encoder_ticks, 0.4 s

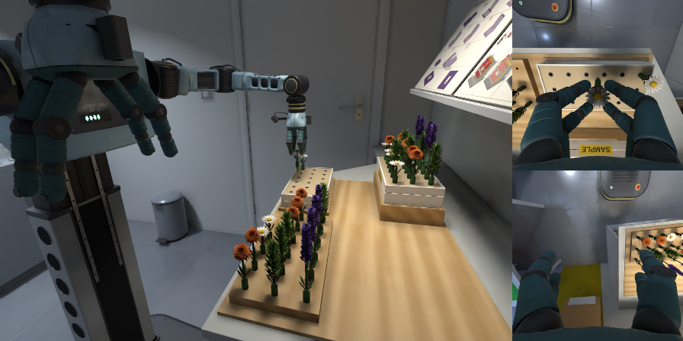R joints 138 55 -124 107 -64 90 135, 438 -250 347, 0 0 -100, 0 100 0, 112, tips 19 -66 131, 19 66 131, -19 66 131, -19 -66 131. L joints 75 86 -81 98 88 -84 -72, 422 468 174, 0 -1 -100, -9 100 -1, 17, tips 19 16 130, 19 -17 130, -19 -14 130, -19 16 130. Torso joints 729. Base. Camera 685 -422 413, -41 85 -32, 91 42 -6
3615,2671,638,3270,1324,3067,3578,112,19,-66,131,19,66,131,-19,66,131,-19,-66,131,2901,3023,1124,3166,3052,1096,1225,17,19,16,130,19,-17,130,-19,-14,130,-19,16,130,729,0,0,2048

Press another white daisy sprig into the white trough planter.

3615,2671,638,3269,1324,3067,3578,112,19,-66,131,19,66,131,-19,66,131,-19,-66,131,2896,3030,1126,3140,3052,1099,1193,2,19,13,129,19,-9,128,-19,-9,128,-19,9,128,729,0,0,2048
